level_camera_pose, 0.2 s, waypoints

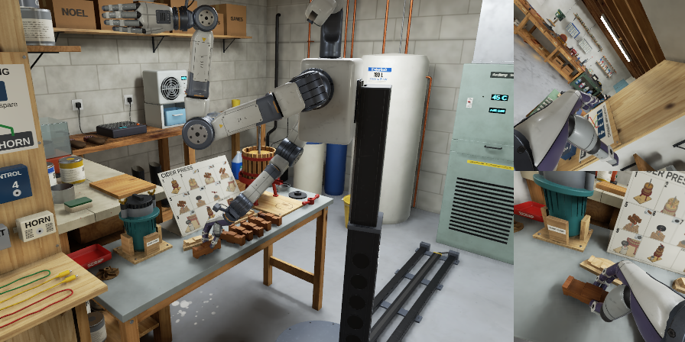R -192 741 1383, -27 93 -25, -67 1 74, 22, tips 15 28 124, 24 65 126, 6 66 125, -10 43 56, -22 42 50. L -367 -100 1114, -95 0 32, 32 -1 95, 96, tips 15 12 123, 21 -106 124, 4 -106 125, -13 -107 122, -28 -104 102. Base. Camera 781, 0 30 95, 100 0 0
R452685596473593475433501574022t500500500i500500500m500500500r500500500l500500500 L408475528405500532532499595096t500500500i500500500m500500500r500500500l500500500 B500500500

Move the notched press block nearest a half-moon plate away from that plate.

R452687596473593475433501574008t502522493i498488497m500489496l501499500
